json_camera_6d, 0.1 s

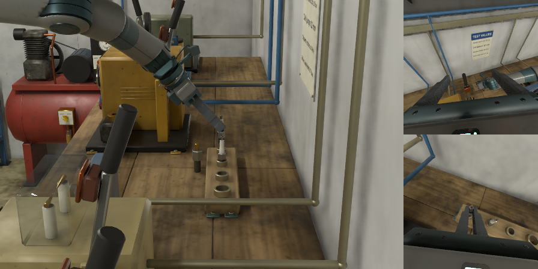R 45 -25 1514, 64 66 40, 22 34 -92, 11. L -198 -499 1488, 83 55 -9, -27 26 -93, 128. Camera 612, -1 -94 -35
{"right": {"position": [0.045, -0.025, 1.514], "rotation": [0.740, -0.669, -0.068, 0.221, 0.336, -0.916], "gripper": 0.011}, "left": {"position": [-0.198, -0.499, 1.488], "rotation": [0.492, -0.791, -0.365, -0.272, 0.259, -0.927], "gripper": 0.128}}

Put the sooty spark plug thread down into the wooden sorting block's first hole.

{"right": {"position": [0.044, -0.024, 1.515], "rotation": [0.740, -0.669, -0.068, 0.221, 0.337, -0.915], "gripper": 0.000}, "left": {"position": [-0.198, -0.499, 1.488], "rotation": [0.491, -0.791, -0.365, -0.272, 0.259, -0.927], "gripper": 0.128}}
